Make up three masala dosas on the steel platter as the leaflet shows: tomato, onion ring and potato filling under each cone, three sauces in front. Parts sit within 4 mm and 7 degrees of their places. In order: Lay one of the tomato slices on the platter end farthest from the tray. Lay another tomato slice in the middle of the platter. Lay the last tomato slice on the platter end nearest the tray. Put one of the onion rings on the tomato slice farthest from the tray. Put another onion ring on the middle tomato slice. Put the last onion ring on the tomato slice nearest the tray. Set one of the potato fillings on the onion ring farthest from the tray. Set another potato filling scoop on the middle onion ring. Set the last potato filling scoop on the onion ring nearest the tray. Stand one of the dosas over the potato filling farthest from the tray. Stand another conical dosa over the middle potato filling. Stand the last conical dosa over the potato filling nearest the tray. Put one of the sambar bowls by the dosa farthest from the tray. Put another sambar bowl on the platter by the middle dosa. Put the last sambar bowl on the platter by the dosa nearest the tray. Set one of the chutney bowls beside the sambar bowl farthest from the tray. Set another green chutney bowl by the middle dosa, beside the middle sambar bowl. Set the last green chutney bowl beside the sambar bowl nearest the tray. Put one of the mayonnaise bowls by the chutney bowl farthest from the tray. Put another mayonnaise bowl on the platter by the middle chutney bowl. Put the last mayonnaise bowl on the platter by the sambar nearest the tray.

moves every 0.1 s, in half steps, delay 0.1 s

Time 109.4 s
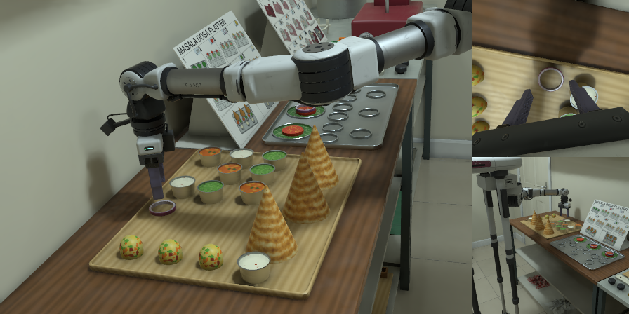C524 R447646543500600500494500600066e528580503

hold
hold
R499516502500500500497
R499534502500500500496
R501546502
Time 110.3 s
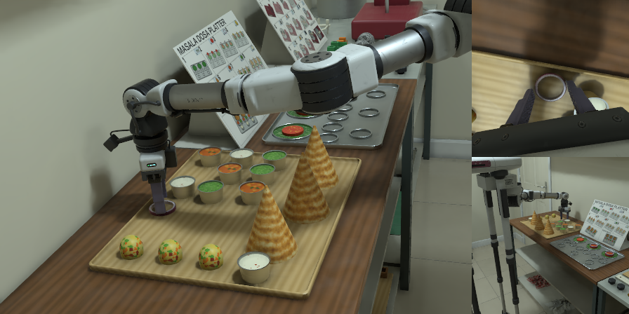C524 R446656543500600500494500600059e528585504

hold
R500500500500500500497
hold
hold
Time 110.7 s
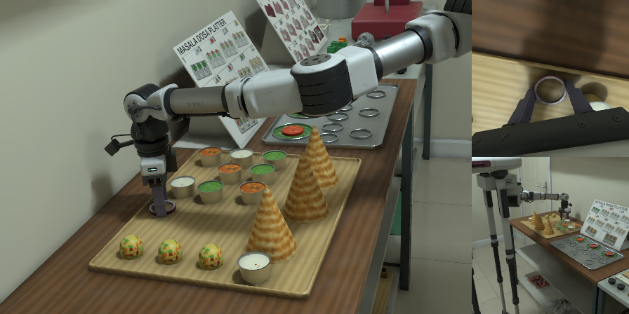C524 R446657543500600500494500600054e528586505

R500486500
R502470499500500500497
R505452503500500500496e505486488
R510446505500500500508e504482486
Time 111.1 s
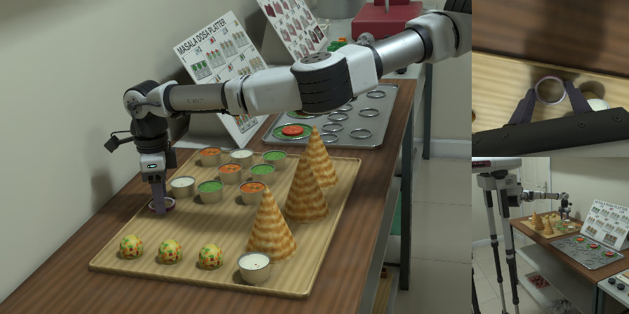C524 R447653543500600500494500600053e528584503

R514454510
R516466510500500500508
R511484507
hold
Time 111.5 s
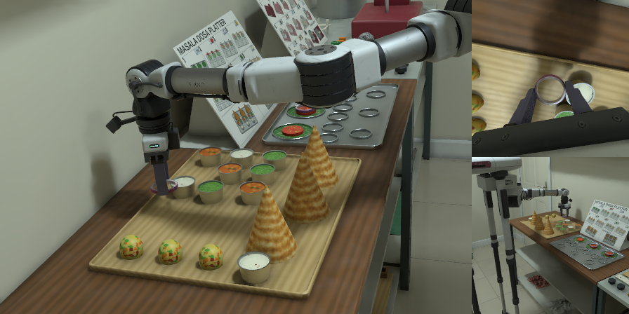C524 R450645545500600500495500600052e529580501

hold
hold
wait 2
R513494517
R532488536
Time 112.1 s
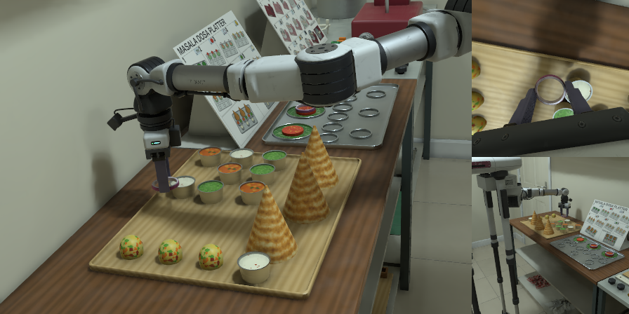C524 R450645545500600500494500600052e529580501

R550488560
R563492575502500499500
R569496583
R572498585
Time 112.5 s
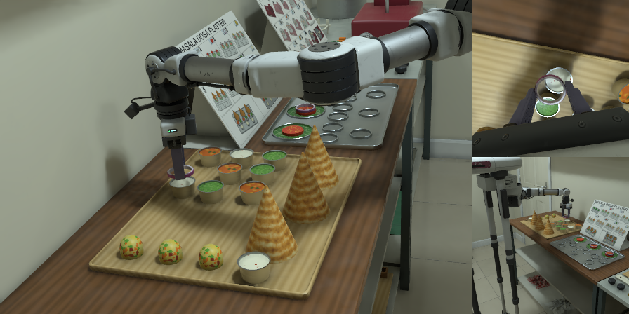C524 R461643558500600500495500600052e530579499

R572500587
R572500587
R570500585
R570500585
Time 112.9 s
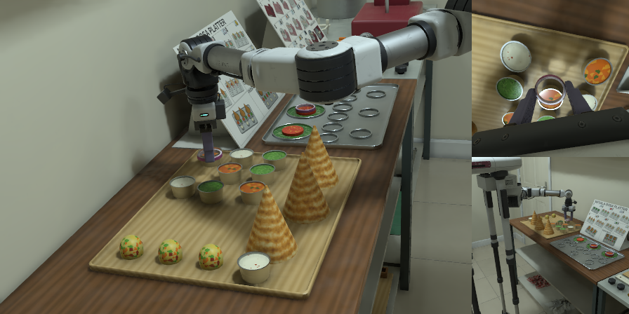C524 R476643576500600500494500600052e528579502

R572500585
R572500587e481510541
R570500585
R570500585
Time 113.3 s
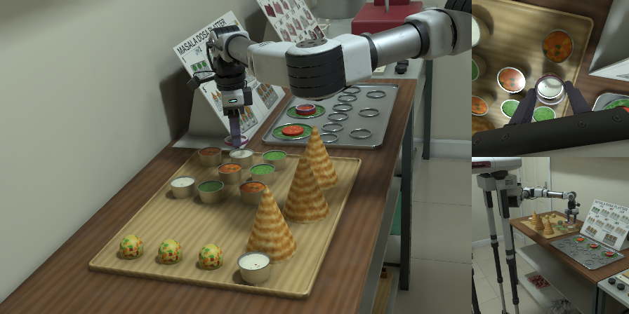C524 R491643594500600500494500600052e524580511

R572500585
R572500585
R570500585
R569500583
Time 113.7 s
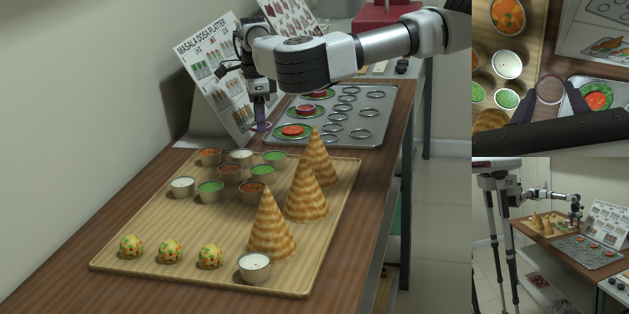C524 R506643611500600499494501600052e520581524

R566502578
R559508572
R549524558
R536538543
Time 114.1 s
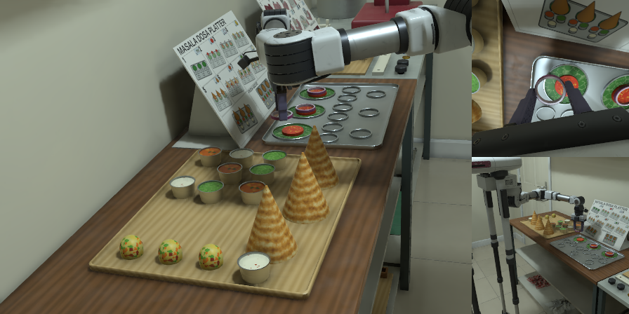C524 R520644627500600499495501600052e517582538

R523546527
R510546514e503532511
R504538505
R502528499
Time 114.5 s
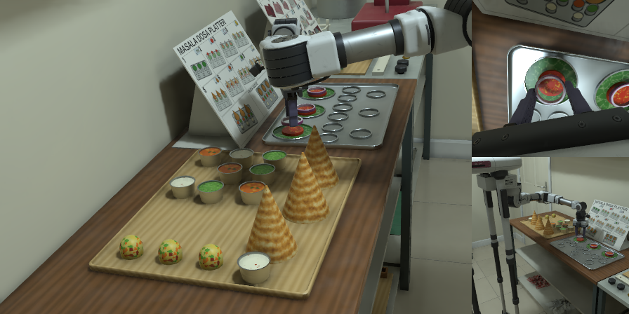C524 R524653632500600499494501600052e518588542

hold
R500504500
hold
hold
R500500500500500500514
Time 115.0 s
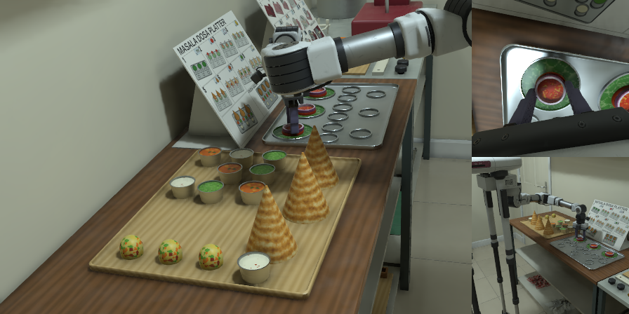C524 R524656632500600500495501600052e518589542

hold
hold
hold
hold
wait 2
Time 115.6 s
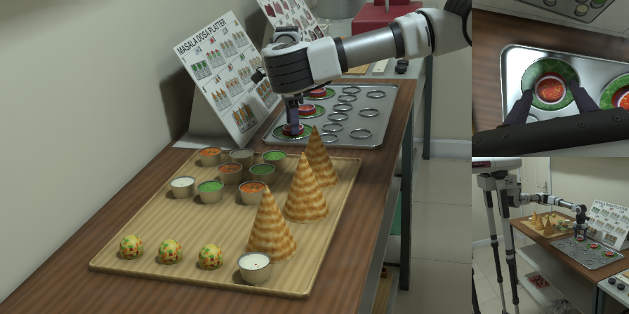C524 R524656632500600500495501600066e518589542

hold
R499476498500500500497
R498452492
R489434470
R480434441500500500497
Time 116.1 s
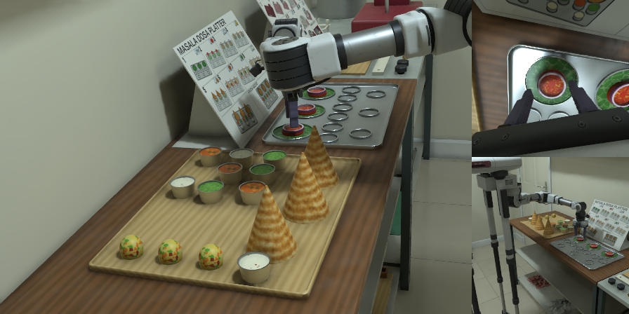C524 R523648630500600500495500600063e518584539

R470456415
R465484400500500500497
R464498394
R464500394500500500497
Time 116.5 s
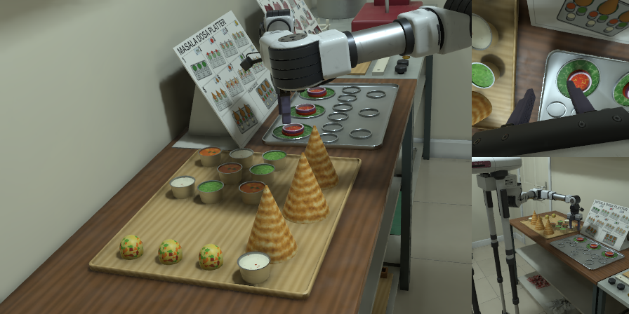C524 R516642610500600500494500600057e521580519

R464502394e537502403
R463502392e543504407
R463502392
R464500394
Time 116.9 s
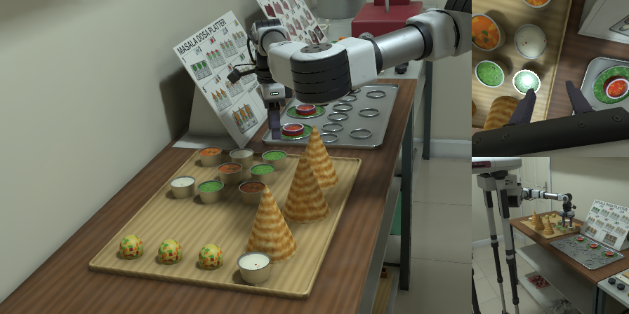C524 R509642588500600500494500600054e530580499

R465500393
R464500394
R464502394
R464502394
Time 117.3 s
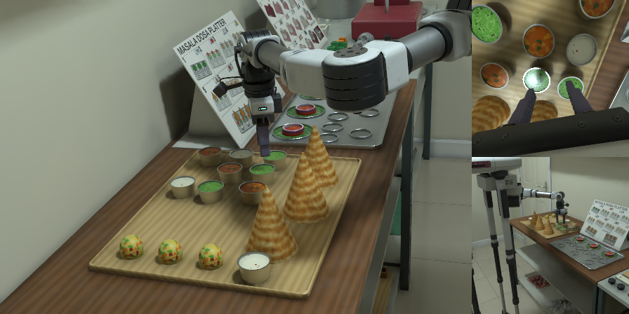C524 R501642566500600500494500600054e541579484

R463500392e553496448
R463500392e551502455
R464500394498500501500
R464500394
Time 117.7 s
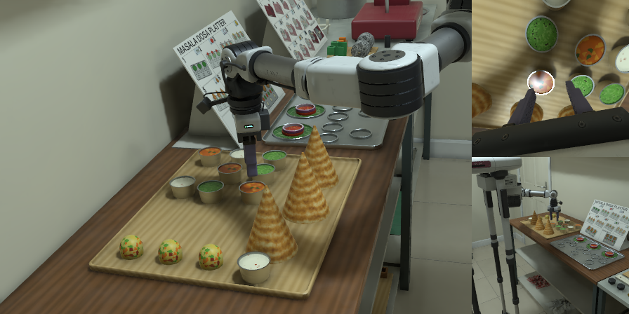C524 R493642543500600500495500600054e552578474

R464500394
R465500393
R465502393
R463502392
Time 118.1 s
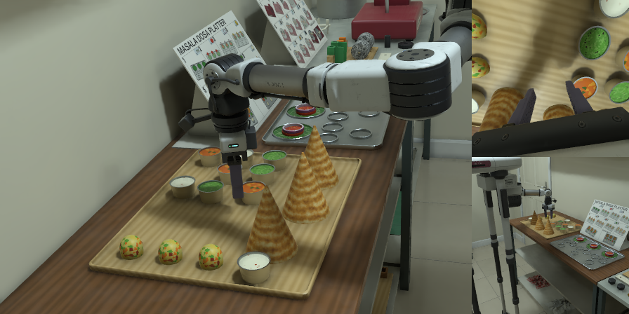C524 R486642521500600500495500600054e560577469

R464504394e516508491
R464506396
R468510401
R470514409
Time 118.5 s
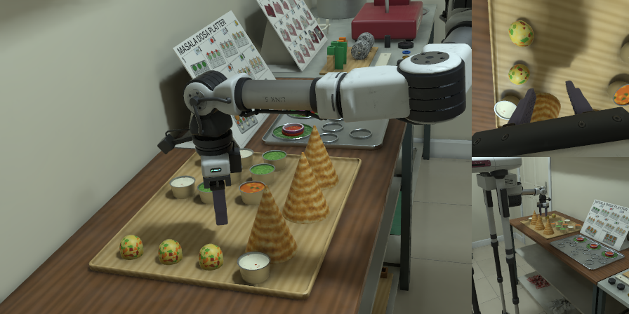C524 R478643499500600501494499600054e563578467

R475516430
R484514453
R491508478
hold
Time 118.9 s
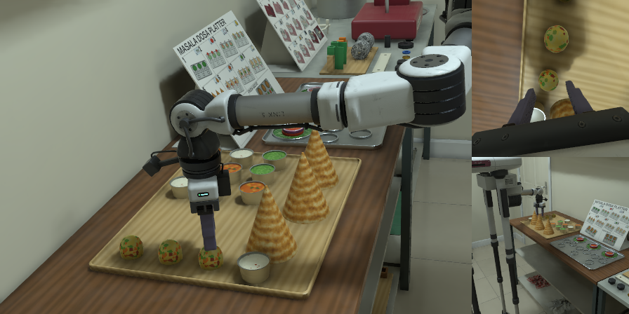C524 R474646488500600501494499600054e563579467

hold
R501500502499500498500
hold
hold
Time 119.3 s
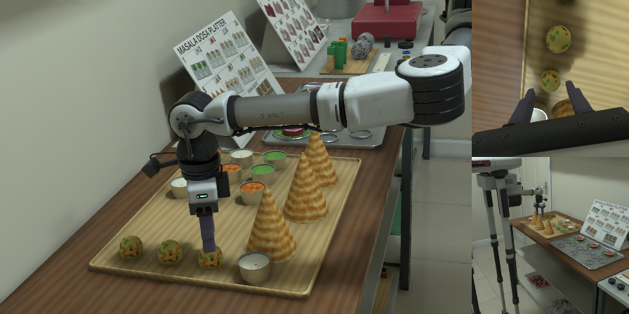C524 R474646489500600500495500600054e562579468

R500512500500500500497
R500524500500500500496
R500534500
R500534500498500501497
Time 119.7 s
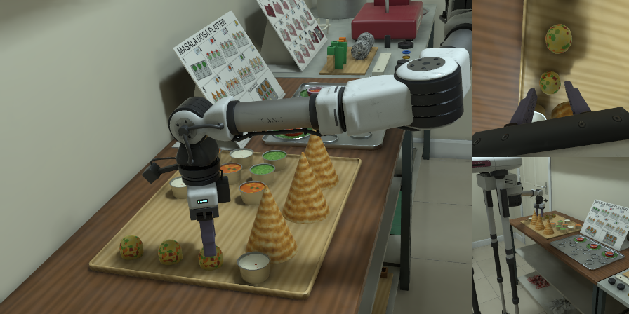C524 R474650489500600500495500600050e562581468

R500530500
R500520500501500502497
R500510500
R500502500500500500497
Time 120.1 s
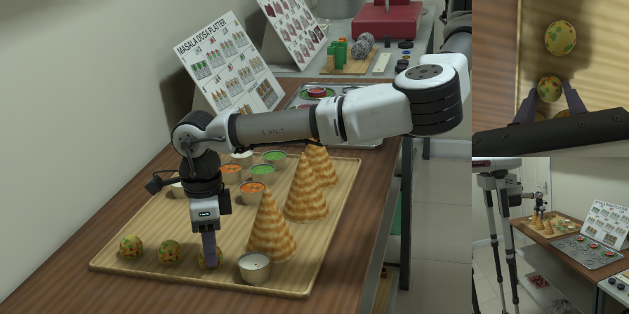C524 R474655489500600500495500600044e562583468

R500500500
hold
R500496500500500500497
R500482500
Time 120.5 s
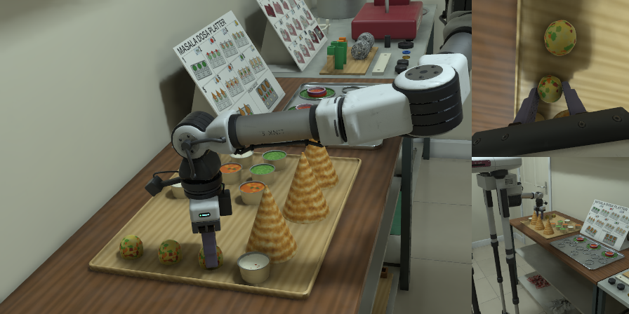C524 R474655489500600500495500600042e562583468

R501462504
R508444520
R514440538
R516456545
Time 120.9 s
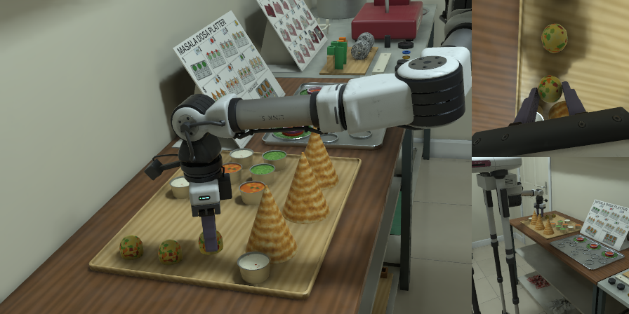C524 R476645493500600500495500600041e563578467

R515478542
R508492525
hold
R501500502
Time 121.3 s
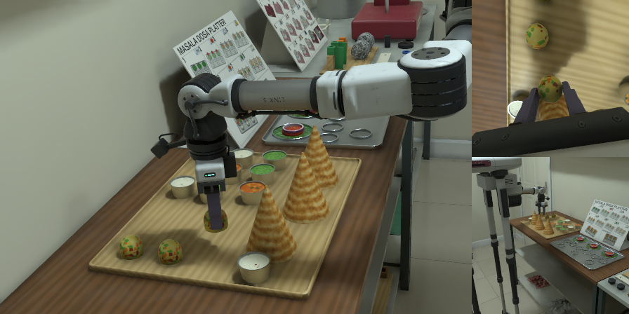C524 R478642498500600500495500600041e563576467

hold
R501500504
R507500523
R516500547
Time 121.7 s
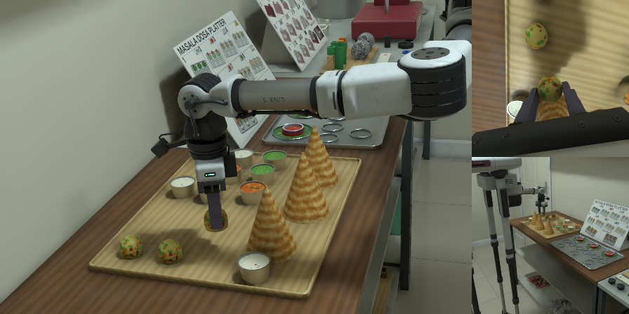C524 R478642500500600500494500600041e563576467

R526498578
R532498599
R538498610e481508512
R538498610
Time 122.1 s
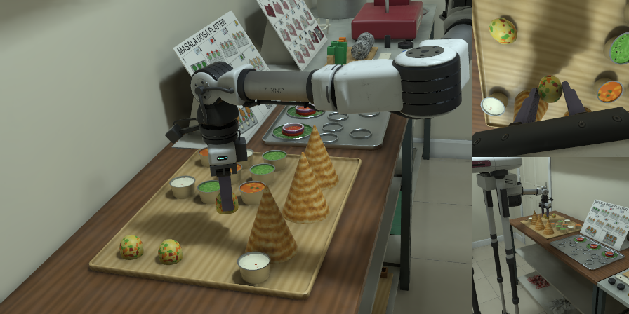C524 R485642519500600499495501600041e560577469

R538498610
R538498610502500499500
R538498610
R538496610
